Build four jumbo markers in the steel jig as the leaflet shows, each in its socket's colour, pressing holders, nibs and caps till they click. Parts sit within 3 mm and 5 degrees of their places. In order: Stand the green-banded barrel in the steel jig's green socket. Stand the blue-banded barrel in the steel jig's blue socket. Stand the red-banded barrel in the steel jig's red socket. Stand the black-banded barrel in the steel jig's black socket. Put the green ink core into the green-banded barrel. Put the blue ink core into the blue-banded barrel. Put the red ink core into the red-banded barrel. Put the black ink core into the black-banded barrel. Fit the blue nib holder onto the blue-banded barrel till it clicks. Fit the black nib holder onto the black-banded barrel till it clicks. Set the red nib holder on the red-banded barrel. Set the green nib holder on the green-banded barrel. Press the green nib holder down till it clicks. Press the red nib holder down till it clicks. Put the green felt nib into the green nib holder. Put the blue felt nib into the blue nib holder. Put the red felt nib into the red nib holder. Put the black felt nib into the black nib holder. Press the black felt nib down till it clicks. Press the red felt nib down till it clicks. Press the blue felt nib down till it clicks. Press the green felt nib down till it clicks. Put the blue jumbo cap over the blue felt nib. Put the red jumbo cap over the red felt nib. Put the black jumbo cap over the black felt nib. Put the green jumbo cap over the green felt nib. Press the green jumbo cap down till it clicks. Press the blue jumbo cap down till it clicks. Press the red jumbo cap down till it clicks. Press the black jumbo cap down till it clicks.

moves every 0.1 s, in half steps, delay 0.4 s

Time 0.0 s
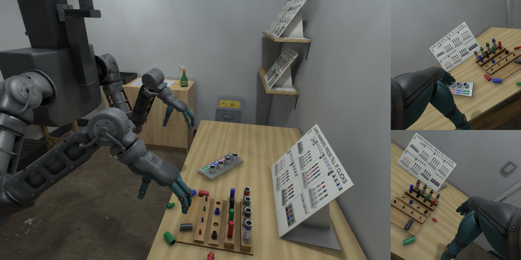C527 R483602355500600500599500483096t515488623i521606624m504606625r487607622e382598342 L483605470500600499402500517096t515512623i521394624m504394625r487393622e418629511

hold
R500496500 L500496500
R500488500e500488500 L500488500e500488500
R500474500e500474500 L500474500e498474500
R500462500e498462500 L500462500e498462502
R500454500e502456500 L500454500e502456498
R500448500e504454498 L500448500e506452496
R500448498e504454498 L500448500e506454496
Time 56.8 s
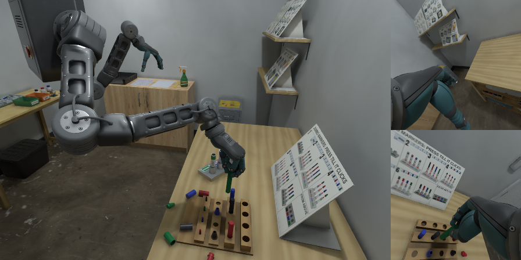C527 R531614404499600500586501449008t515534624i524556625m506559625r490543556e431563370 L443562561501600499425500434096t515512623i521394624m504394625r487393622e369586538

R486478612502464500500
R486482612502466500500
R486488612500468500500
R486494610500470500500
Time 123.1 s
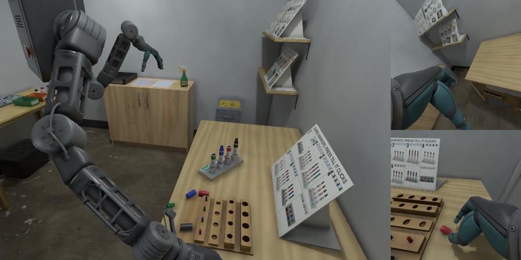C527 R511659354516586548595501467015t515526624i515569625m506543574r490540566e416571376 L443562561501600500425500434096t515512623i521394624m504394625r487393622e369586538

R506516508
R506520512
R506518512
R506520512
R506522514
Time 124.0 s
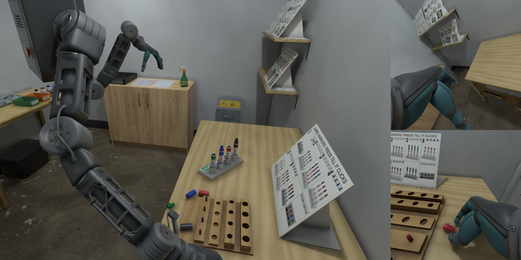C527 R513664357516587547594501467015t515526624i515569625m506543574r490540566e418573378 L443562561501600499425500434096t515512623i521394624m504394625r487393622e369586538

Rt499505500i500494500
Ri500494500
R498504502t499504500i500493500
Rt499505500i501493500
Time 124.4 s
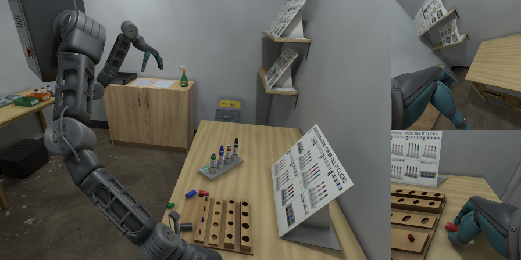C527 R514666358516587547594501467011t516528624i515565626m507543574r490540566e420575380 L443562561501600499425500434096t515512623i521394624m504394625r487393622e369586538

Rt499502499i500497499
Rt500507498i502492497m500500499r500500499
Rt500513496i502488495m500500497r500500497
R498500502t501516495i503485494
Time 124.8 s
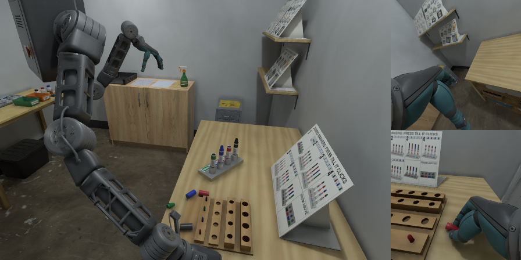C527 R514666358516587547594501467005t516531625i515560626m506543574r490540566e420575380 L443562561501600499425500434096t515512623i521394624m504394625r487393622e369586538

R498474502498498500500t500515495i502486495m500500497r500500497
R502444508496494500500t501513496i502488496m500500497r500500497e461464463
R509424530486482504500t501511497i501490497m500500497
R519422562476466506500t502513496i502487495m500500497r500500497
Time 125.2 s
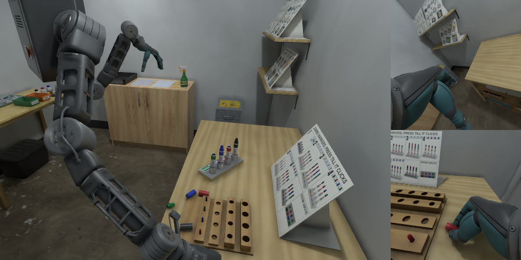C527 R514666358516587547594501467003t516532625i516557625m507543572r490540564e420575380 L443562561501600499425500434096t515512623i521394624m504394625r487393622e369586538

R526434592468456505500t502514496i502486495m500500497
R526452608466452505500t502515495i503485494m500500497r500501497e523438456
R524462614462450501500i502486495m500500497e522478484
R524468612458452497500m500500497r500501498e518508504
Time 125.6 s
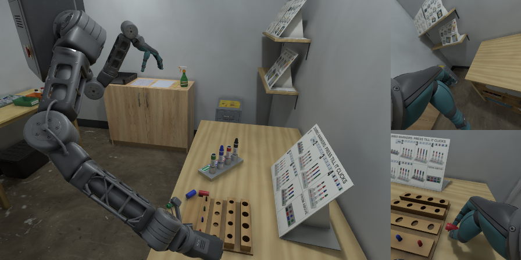C527 R515654362510590542597500475003t515533624i516558626m507544569r490540561e414568373 L443562561501600499425500434096t515512623i521394624m504394625r487393622e369586538

R524472612456452493500t501513496i501488496m500501498r500501498e522516510
R526472612454452491500t501511497i502489496m500501498
R526470614454454485500t501510497i501490497r500501499
R522472614454456481500t501507498i501493498r500501500
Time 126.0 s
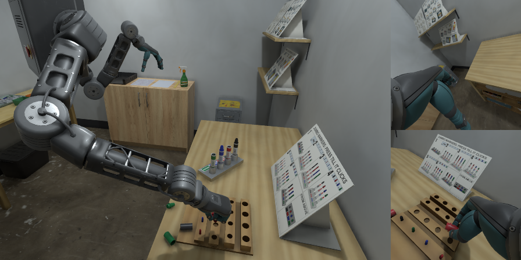C527 R519644386498599514599500514003t516533624i516558626m507544565r490541557e417557364 L443562561501600500425500434096t515512623i521394624m504394625r487393622e369586538

R520474612454458477500m500500501r500500501
R522474612456462473500m500500502
R522476612458468471500r500500501
R518478612461472469500
